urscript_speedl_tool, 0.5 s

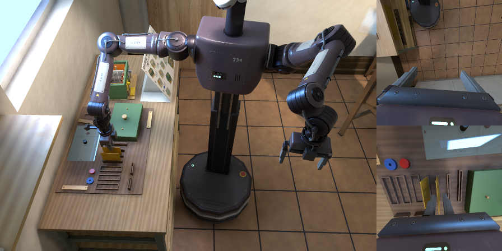R -400 1306 933, 0 100 0, 2 0 100, 17. L 357 862 551, 0 100 0, 98 0 -21, 110. Base. Camera 2266, 0 77 63, 100 1 0

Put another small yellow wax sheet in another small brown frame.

speedl(in_tool([0.000, 0.000, 0.008, 0.00, 0.00, 0.00]), a=5) # right
rq_move(255) # right
speedl(in_tool([0.000, 0.000, 0.000, 0.00, 0.00, 0.00]), a=5) # left
rq_move(0) # left
set_base([0.000, 0.000, 0.000])
